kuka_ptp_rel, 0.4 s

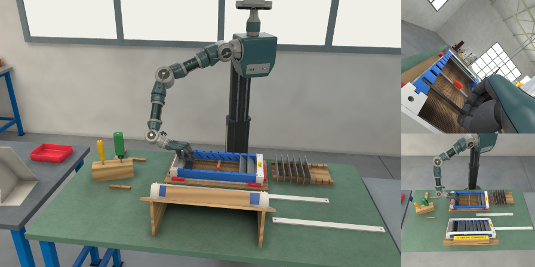R joints 0 72 -48 61 -4 71 33, 340 -421 55, 35 42 -84, 29 80 52, 0, tips 16 31 125, 20 43 114, 5 43 113, -12 68 121, -28 70 109. Torso joints 880. Base. Camera 1807 -748 926, -87 23 -43, 25 97 0

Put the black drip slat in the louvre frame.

PTP_REL {A1 0.04, A2 -0.14, A3 -0.02, A4 -0.07, A5 -0.08, A6 -0.05, A7 -0.02}
SET_thumb({thumb_x -2.7, thumb_y -17.2, thumb_z 3.3})
SET_index({index_x 1.6, index_y 10.8, index_z 6.8})
SET_middle({middle_x 0.0, middle_y 4.2, middle_z 1.7})
